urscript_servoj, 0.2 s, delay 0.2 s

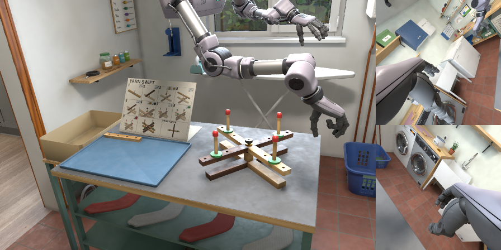R joints 28 -1 69 20 -66 -35, 623 -208 235, 0 0 -100, 84 54 0, 48, tips 15 16 124, 23 78 125, 5 79 125, -11 40 66, -27 37 59. L joints -32 61 139 13 -36 27, 419 318 436, 42 2 -91, -80 47 -36, 96, tips 15 12 123, 26 -105 124, 5 -106 125, -16 -106 122, -40 -102 103. Torso joints 730. Base. Camera 793 -1173 691, -55 73 -41, 82 57 -7
servoj([0.4951, -0.0108, 1.2012, 0.3465, -1.1540, -0.6167]) # right
rq_move(129) # right
set_thumb([0.015, 0.016, 0.124]) # right
set_index([0.023, 0.078, 0.125]) # right
set_middle([0.005, 0.079, 0.125]) # right
set_ring([-0.011, 0.040, 0.066]) # right
set_little([-0.027, 0.037, 0.059]) # right
servoj([-0.5548, 1.0630, 2.4212, 0.2212, -0.6226, 0.4797]) # left
rq_move(0) # left
set_thumb([0.015, 0.012, 0.123]) # left
set_index([0.026, -0.105, 0.124]) # left
set_middle([0.005, -0.106, 0.125]) # left
set_ring([-0.016, -0.106, 0.122]) # left
set_little([-0.040, -0.102, 0.103]) # left
set_torso([0.730])
set_base([0.000, 0.000, 0.0000])

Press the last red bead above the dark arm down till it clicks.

servoj([0.3611, 0.0966, 1.2383, 0.6086, -1.2039, -0.9767]) # right
rq_move(130) # right
set_index([0.024, 0.078, 0.125]) # right
servoj([-0.5555, 1.0641, 2.4210, 0.2194, -0.6219, 0.4816]) # left
set_base([0.000, 0.000, 0.0002])
